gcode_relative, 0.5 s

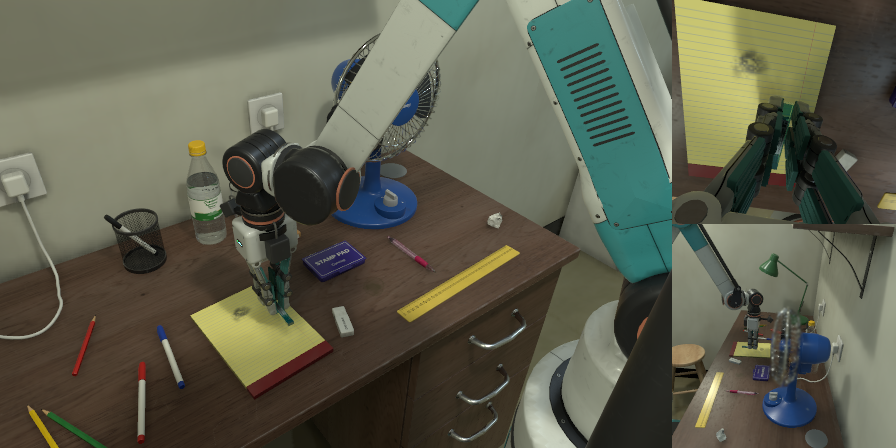R 514 211 57, -1 -2 -100, -1 -100 2, 11. Camera -67 495 651, 67 -47 -57, -58 -82 0

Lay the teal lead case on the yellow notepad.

G91 G1 X4.1 Y31.6 Z-14.8 A0.0 B0.0 C0.0 S7.3
